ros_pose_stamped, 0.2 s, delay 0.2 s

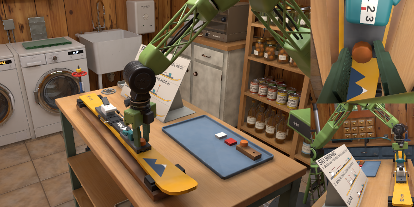R 921 94 945, 0 0 -100, -79 -61 0, 34. Base. Camera 1059 976 1487, -19 -89 -40, -98 22 -2
pose: {position: {x: 0.9211, y: 0.0945, z: 0.9447}, orientation: {x: -0.898, y: 0.439, z: 0.000, w: 0.001}}
gripper: {position: 0.0343}
base: {forward: 0.0000, left: 0.0000, turn_left: 0.000}

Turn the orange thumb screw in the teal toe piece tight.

pose: {position: {x: 0.9210, y: 0.0945, z: 0.9448}, orientation: {x: -0.895, y: 0.446, z: 0.000, w: 0.001}}
gripper: {position: 0.0183}
